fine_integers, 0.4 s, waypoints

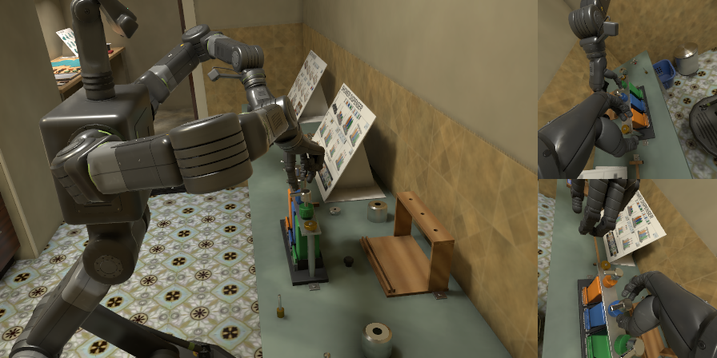R 438 -52 1018, 1 1 -100, 65 76 1, 33, tips 15 23 124, 24 71 125, 6 71 125, -10 41 59, -22 40 53. L 359 100 1073, 0 0 -100, -29 96 0, 36, tips 15 -21 124, 24 -72 126, 7 -73 125, -10 -40 66, -22 -39 59. Base. Camera 315 -964 1470, 5 90 -43, 99 -8 -7
43822,-5200,101786,10763,29424,177,3305,1468,2272,12385,2413,7054,12495,560,7101,12458,-1009,4096,5874,-2172,3988,5317,35918,9983,107322,-4632,31047,-29,3608,1491,-2126,12416,2363,-7202,12551,668,-7267,12490,-1009,-4040,6562,-2154,-3866,5931,0,0,0

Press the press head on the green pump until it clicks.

43851,-5223,102292,10763,29416,185,3583,1505,2109,12380,2414,7183,12550,660,7201,12558,-1004,4067,6383,-2152,3863,5926,36193,10132,107519,-4632,31045,-19,3610,1500,-2135,12418,2408,-7215,12548,671,-7259,12491,-1011,-4041,6564,-2126,-3868,5944,5,-3,1
